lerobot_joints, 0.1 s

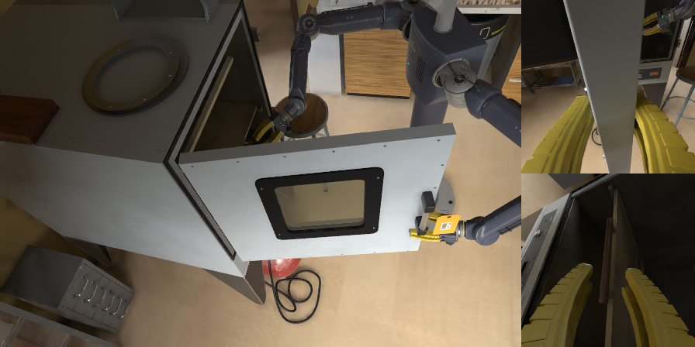R joints 98 12 -127 86 15 -48 -114, 821 37 1043, 86 38 -33, 44 -23 87, 47. L joints 70 110 -122 108 -126 -52 -142, 337 586 989, 87 -45 -19, -45 -89 1, 44. Camera 753 1187 2451, 6 -57 -82, -96 19 -20
{"right_j1.pos": 97.6, "right_j2.pos": 12.1, "right_j3.pos": -127.3, "right_j4.pos": 85.7, "right_j5.pos": 14.8, "right_j6.pos": -47.9, "right_j7.pos": -113.9, "right_grip.pos": 42, "left_j1.pos": 70.5, "left_j2.pos": 110.4, "left_j3.pos": -122.0, "left_j4.pos": 108.1, "left_j5.pos": -125.7, "left_j6.pos": -52.1, "left_j7.pos": -141.7, "left_grip.pos": 40}

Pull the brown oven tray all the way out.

{"right_j1.pos": 97.5, "right_j2.pos": 12.0, "right_j3.pos": -127.3, "right_j4.pos": 85.1, "right_j5.pos": 14.5, "right_j6.pos": -47.4, "right_j7.pos": -113.9, "right_grip.pos": 41, "left_j1.pos": 69.7, "left_j2.pos": 109.2, "left_j3.pos": -119.8, "left_j4.pos": 100.8, "left_j5.pos": -126.5, "left_j6.pos": -54.6, "left_j7.pos": -135.8, "left_grip.pos": 30}
